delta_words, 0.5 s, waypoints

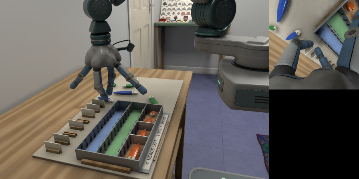R -101 292 665, 2 100 -1, -30 0 -95, 12, tips 0 -16 158, 124 0 138, 0 15 158, -124 0 138. Base. Camera 370, -1 39 92, 100 4 0

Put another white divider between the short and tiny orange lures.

R left 42 down 15 away 46 tipaway 0 close 1t500500500i500500500m500500500r500500500 B500500500
